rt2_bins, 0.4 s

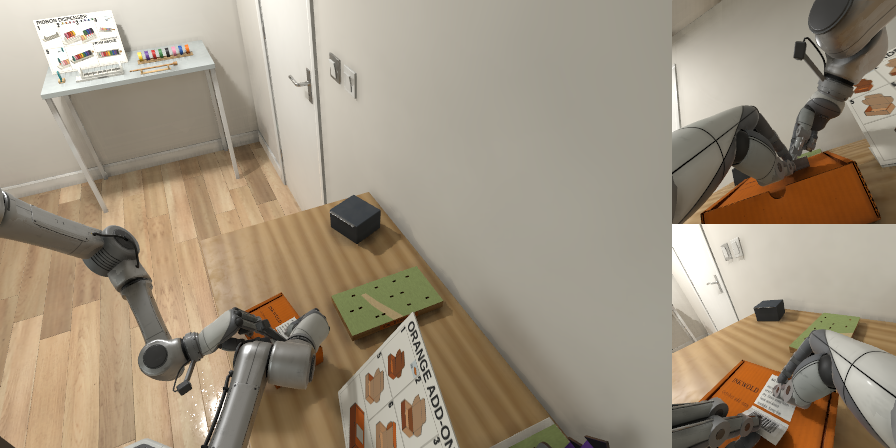R 634 -19 75, -21 64 -74, 95 31 0, 0, tips 17 41 134, 17 60 135, 7 47 80, -11 44 71. L 567 -21 84, 82 -18 -54, -57 -18 -80, 0, tips 17 -40 134, 18 -54 135, 7 -48 68, -11 -47 60. Base. Camera 497 -608 908, 30 69 -66, 90 -43 -4

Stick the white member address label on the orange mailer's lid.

0 128 128 128 128 128 128 255 128 128 128 128 128 128 128 128 128 128 128 128 130 129 129 121 144 126 255 128 132 129 128 125 128 128 128 128 128 128 128 128 128 128
